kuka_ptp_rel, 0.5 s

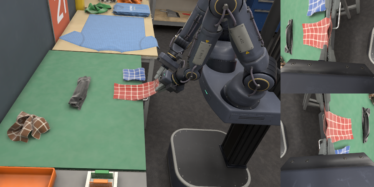R joints -56 60 -50 136 -40 -46 -27, 406 -53 810, 51 37 -77, 83 -1 55, 3. L joints -20 43 -8 136 -6 -31 -82, 408 51 810, 52 -37 -77, -83 0 -56, 3. Torso joints 475. Base. Camera 551 904 1443, -5 -79 -61, -100 1 7

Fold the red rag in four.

R: PTP_REL {A1 6.16, A2 -18.25, A3 9.19, A4 -1.33, A5 -37.18, A6 21.06, A7 31.23}
R: GRIP(0.0)
L: PTP_REL {A1 1.00, A2 -9.90, A3 4.43, A4 -1.30, A5 1.55, A6 24.33, A7 4.62}
L: GRIP(0.0)
